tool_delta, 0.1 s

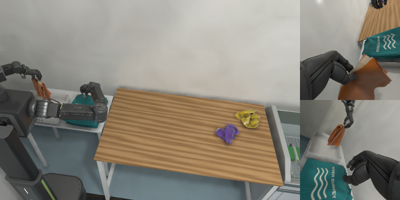R -454 1337 1336, -16 98 14, -72 -21 66, 22, tips 13 22 104, 18 57 105, 3 57 105, -10 57 102, -24 59 92. L -830 1320 1465, 5 100 5, -80 7 -60, 3, tips 12 -24 105, 18 -39 105, 7 -41 105, -11 -40 103, -23 -40 92. Base. Camera 1651, 2 72 69, 100 -3 0

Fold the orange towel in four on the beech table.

R500500500500500500501t500500500i500500500m500501500l500501500 L478510501501499481497t505465484i497517490m498509495r500501499l500500500 B500500500
